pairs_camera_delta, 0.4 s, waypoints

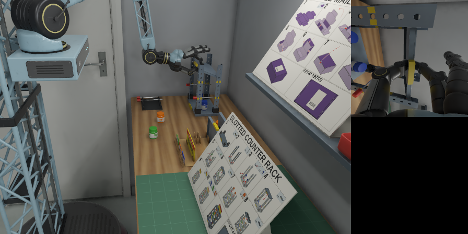R 132 -278 1562, 96 15 26, 25 -88 -41, 0, tips 0 -9 175, 30 94 176, 0 11 176, -30 95 176. Base. Camera 1509, 3 -89 -45

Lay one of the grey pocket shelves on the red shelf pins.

position x=-7 y=+82 z=+40 rotation rx=+1.5 ry=+4.0 rz=-8.9 thumb thumb_x=+0 thumb_y=+22 thumb_z=-12 middle middle_x=+0 middle_y=-26 middle_z=-13 | base forward=+0 left=+0 turn_left=+0.0
